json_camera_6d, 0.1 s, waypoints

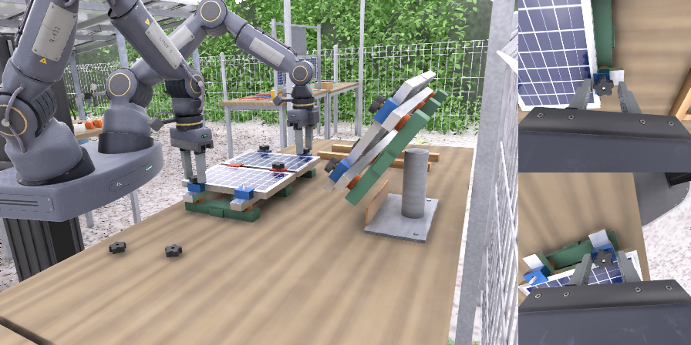R -159 8 952, 6 95 29, -72 -16 68, 43. L 139 -76 1177, 6 96 28, 61 -26 75, 43. Base. Camera 362, -5 -96 -29
{"right": {"position": [-0.159, 0.008, 0.952], "rotation": [-0.693, 0.247, -0.677, -0.719, -0.164, 0.675], "gripper": 0.043}, "left": {"position": [0.139, -0.076, 1.177], "rotation": [-0.789, -0.128, 0.602, 0.612, -0.257, 0.748], "gripper": 0.043}, "base": [0.000, 0.000, 0.000]}

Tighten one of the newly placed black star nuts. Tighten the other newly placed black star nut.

{"right": {"position": [-0.159, 0.009, 0.951], "rotation": [0.124, 0.281, -0.952, -0.991, 0.090, -0.103], "gripper": 0.043}, "left": {"position": [0.138, -0.075, 1.177], "rotation": [-0.971, 0.117, -0.208, -0.232, -0.260, 0.937], "gripper": 0.043}, "base": [0.000, 0.000, 0.000]}
